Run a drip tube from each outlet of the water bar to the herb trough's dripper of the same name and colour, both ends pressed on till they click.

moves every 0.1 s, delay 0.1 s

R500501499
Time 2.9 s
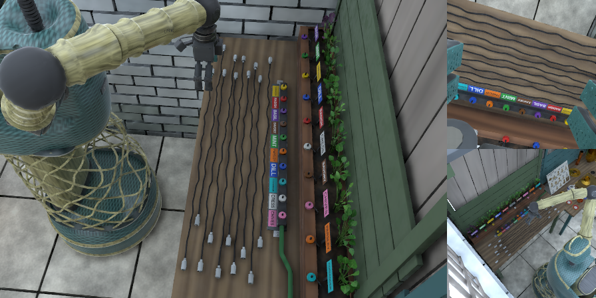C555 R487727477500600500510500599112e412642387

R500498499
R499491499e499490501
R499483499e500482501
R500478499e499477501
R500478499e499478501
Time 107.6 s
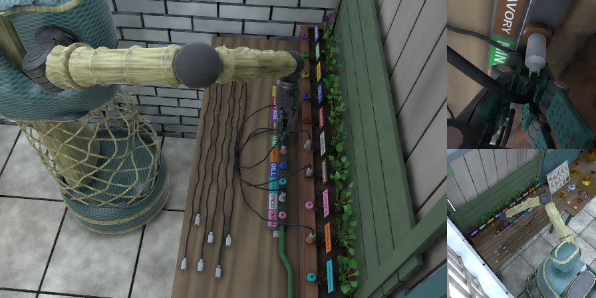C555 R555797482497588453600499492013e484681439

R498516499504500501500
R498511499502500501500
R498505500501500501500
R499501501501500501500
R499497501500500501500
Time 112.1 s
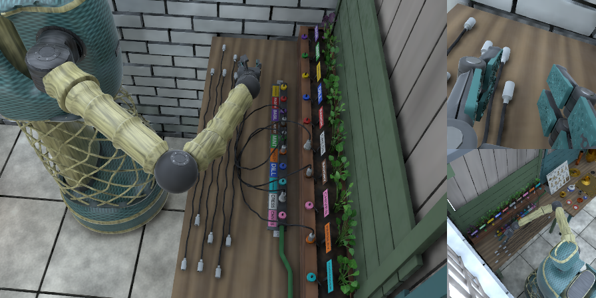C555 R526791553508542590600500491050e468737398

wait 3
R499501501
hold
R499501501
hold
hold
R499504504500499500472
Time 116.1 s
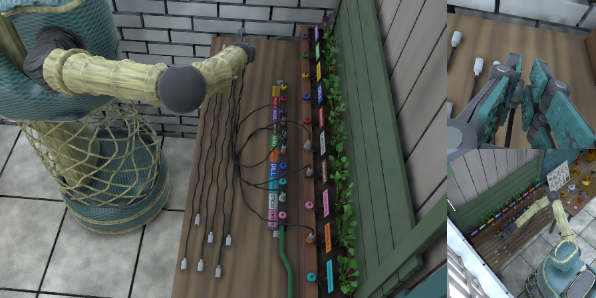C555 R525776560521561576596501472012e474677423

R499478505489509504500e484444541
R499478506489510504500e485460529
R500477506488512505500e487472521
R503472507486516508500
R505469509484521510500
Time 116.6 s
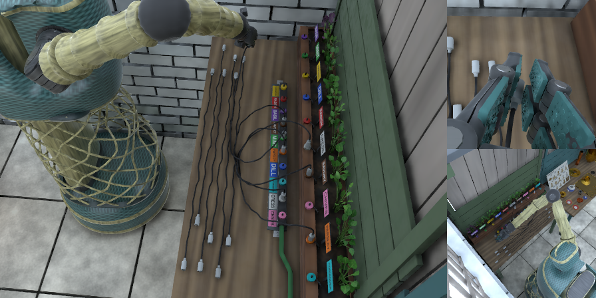C555 R526764562529577558590500455012e466646445

R507473509484524511500
R509480508486525512500
R512487505489526513500
R514491502490527513500
R514492501492527513500e506501533
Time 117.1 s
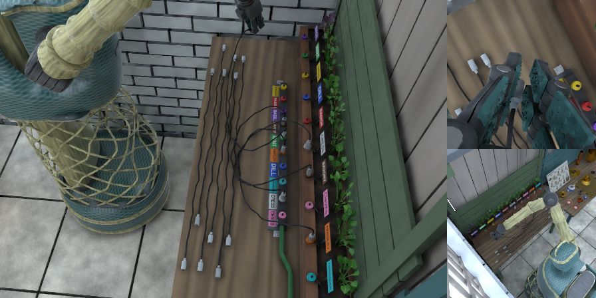C555 R531751565527594522561501421012e460634466

R514492502493527514500e509506529
R514492502495527515500
R515494500496527515500
R517495497498527514500e522524505
R520496497500527513500e527531494
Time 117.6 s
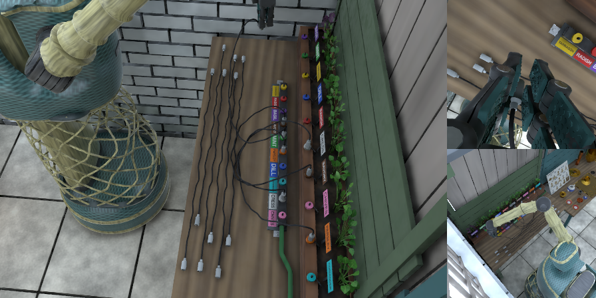C555 R539746565505600501513501401012e465638482

R524500495501528511500e528536487
R527503495502529509500e528539484
R528504494503530508500e525539483
R529505494503530507500e523539483
R529505494504530506500e521538481
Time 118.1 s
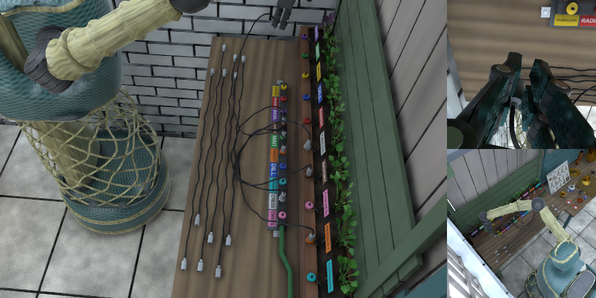C555 R555746562485598508454500411012e482660475

R529506494505530506500e516533483
R528507494505529505500e513532482
R527508495506530504500e512529482
R527511497507530503500e510529481
R527514497507530502500e509527482
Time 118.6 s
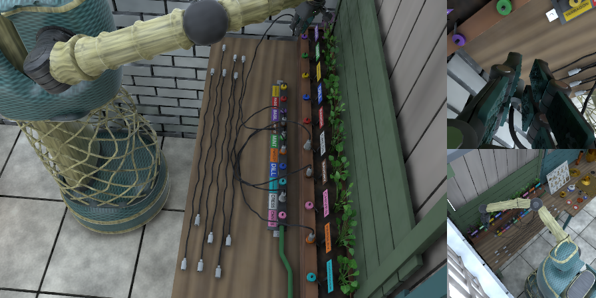C555 R571749558484595528413500451012e489676466

R524519499506529502500e505520486
R519521500506527501500
R511521502504523499500
R505519501502518499500
R501514501501512499500
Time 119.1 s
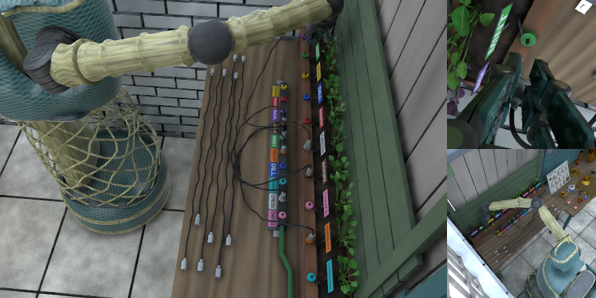C555 R582760558499591542400500498012e490682461

R499509501500507499500
R498504501
R498501501500501500500
hold
R499500501
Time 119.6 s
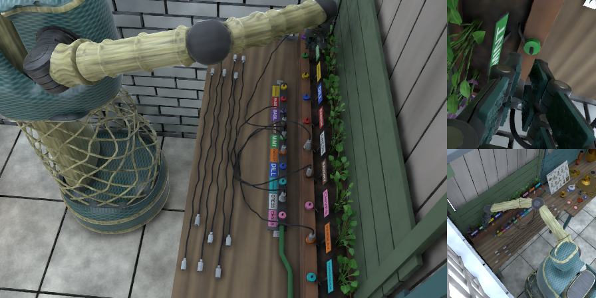C555 R582763558504591542400500508012e489681460

R498501501
R497505500
R496511499
R495517497
R495521497501500500500
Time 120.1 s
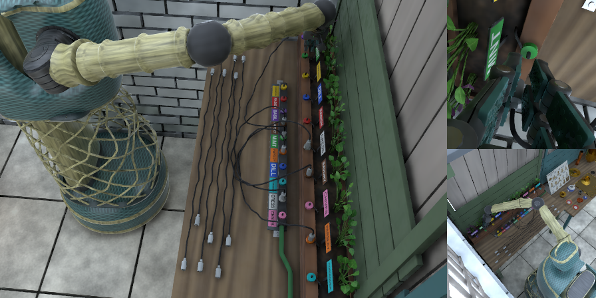C555 R581768557504591542400500508012e490682458

R495519498
R496516498
R497512499
R498510501
R499510501499500500500
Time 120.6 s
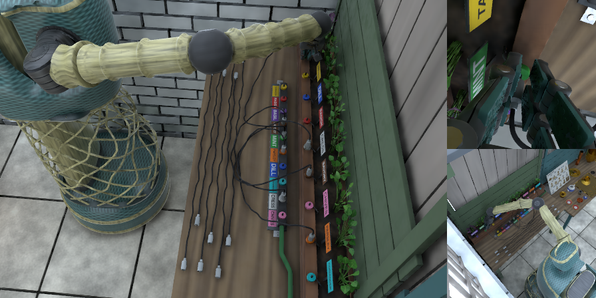C555 R580776555503590543400500508012e491686457

R499512501498500500500
R499516501497500500500
R499520501496500500500
R499523501495500501500
R499525501
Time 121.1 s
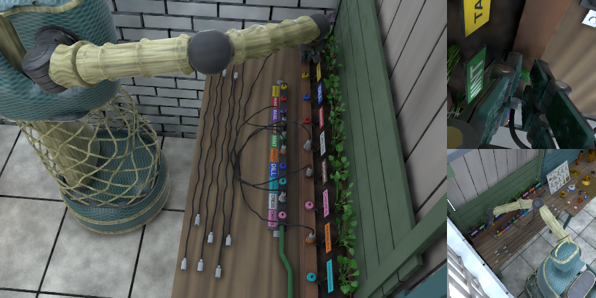C555 R580777555505590543400501508012e491686457

hold
R499522501
R499513501497500501500
R499506501498500501500
R499501501499500501500
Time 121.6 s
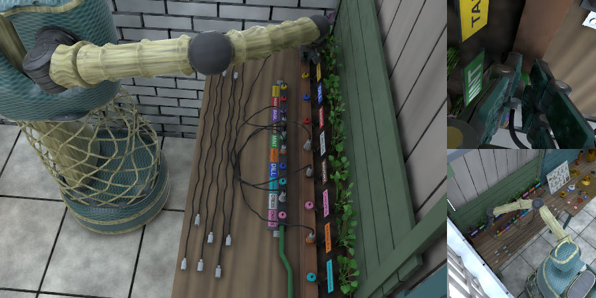C555 R580778555504590543400501508012e491687456

R499498501500500501500
R499497501
hold
hold
R499499501
R499500501501500500514
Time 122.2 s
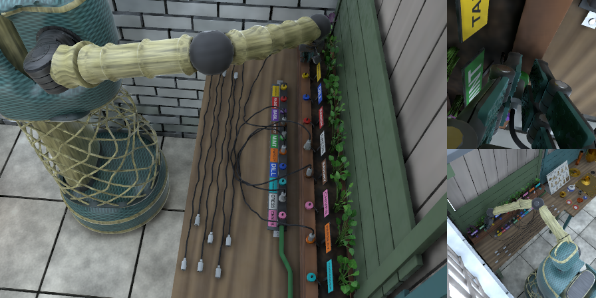C555 R580778555504590543400500508012e491687457

hold
hold
R499502501
R499501501
R499497499
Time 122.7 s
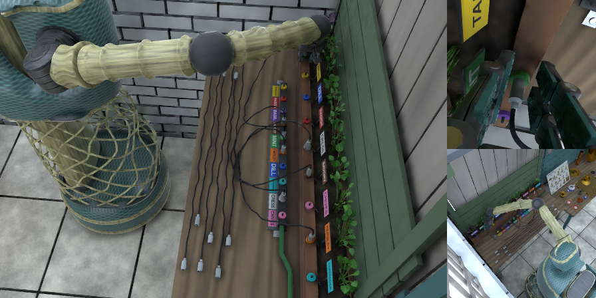C555 R580778555504590544400500508027e491687456

R498491497500500500510
R497484494499499500500
R496476492498496500523
R494469494497490500500
R492467498495484500500
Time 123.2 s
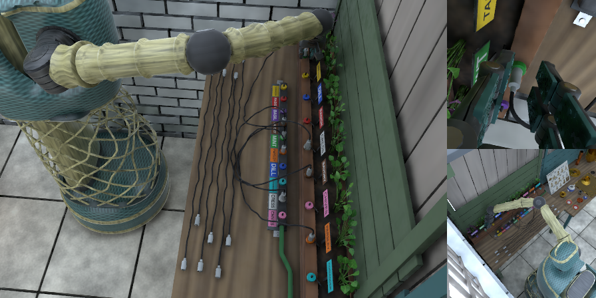C555 R578767552501591542400500501031e489682454

R488470504493477499500
R484474510491472498500
R480481512490469497500
R479487514489468496500
R478493515490468495500
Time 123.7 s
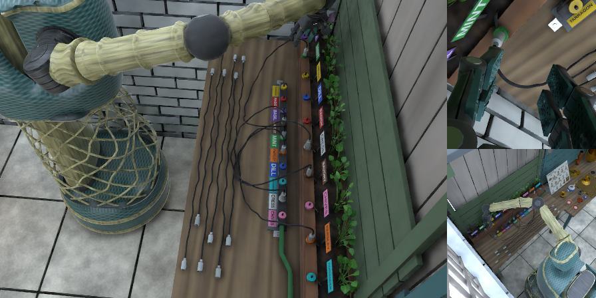C555 R571755555489596525410501456050e488677461

R476496515491467494500
R475497515492468493500
R474497515493468492500e494484511
R473497514494468491500
R473497514495468490500
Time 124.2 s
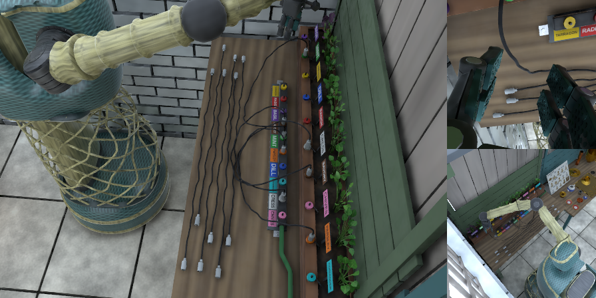C555 R558752562495600504453501412050e486670470

R473497513497469490500
R472498512498469490500
R472499512499468489500
R472502512501469488500
R474506511503469487500
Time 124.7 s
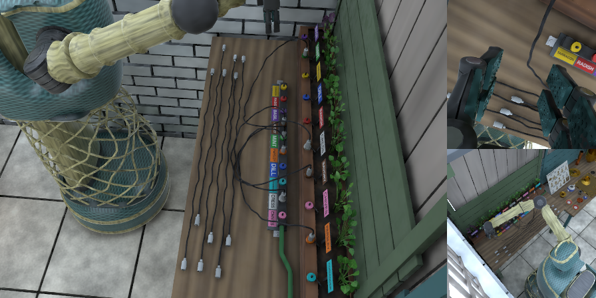C555 R543751569515599502512500401050e481661467

R476509509505470487500
R478513508507470487500
R479515508508471487500
R480517507510471488500
R481517506512471489500
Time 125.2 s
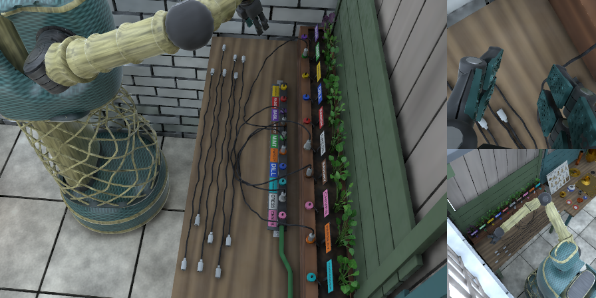C555 R530757573532591527565500424050e479662453

R482518505513471490500
R484519504514471492500
R487524504516473493500
R490528503517477494500
R494529502516483496500
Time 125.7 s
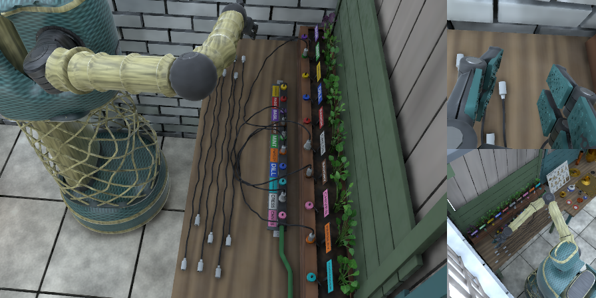C555 R521769576520571568596499472050e481689428

R497530501514489497500e502556475
R498530501513491498500e500561477
R499528502513493499500e498565478
R500527501512495499500e495567480
R500525501510496499500e492569482
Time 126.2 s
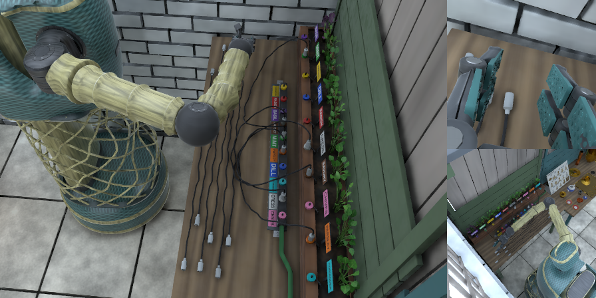C555 R521783576510553584599500488050e482713419

R499522501509496499500e490567486
R499517501507497499500e488559488
R499510501504499499500
R499504501
hold
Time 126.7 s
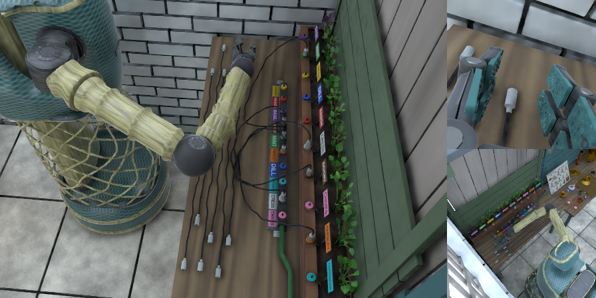C555 R521791576507542590600500493050e478741413

hold
R499505503500499500477
R499511506
R499517509499498500500
R500520510
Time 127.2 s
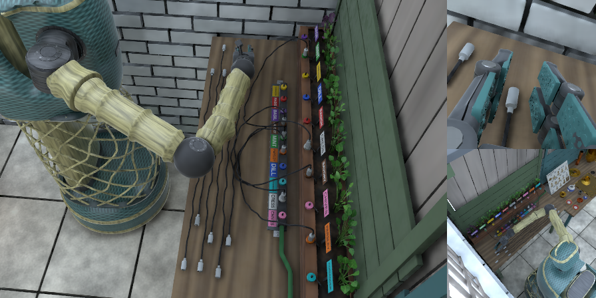C555 R521794577506542590600500494026e478745414

R500520507499499500500
R499515504
R499510502
R499506502
hold
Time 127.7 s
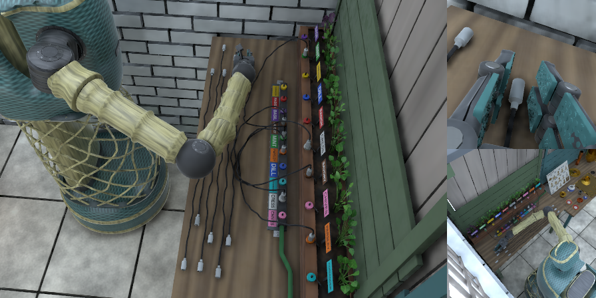C555 R522803580504543590600500495027e479752418

hold
R499500501500500500473
hold
R499501501
hold
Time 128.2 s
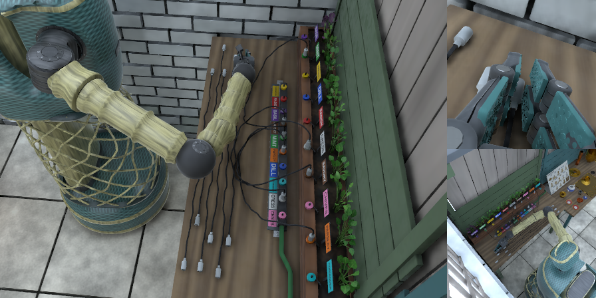C555 R522803580504543590600500495013e479752418

hold
hold
R499497500
R499492499
R499483498
R499476496499501500500
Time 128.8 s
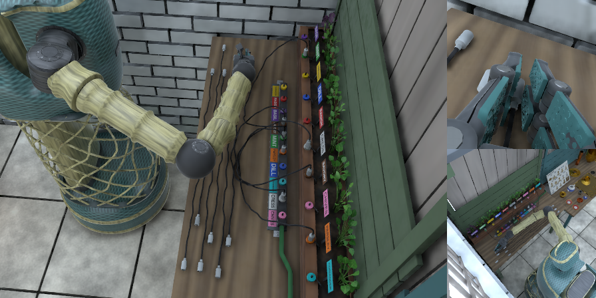C555 R521799579504543590600500495012e479749417

R499470494496504500500e503457493
R498466494492507501500e505441497
R497468494490508502500
R498473495489509502500e501448501
R499476495488510502500e499463502
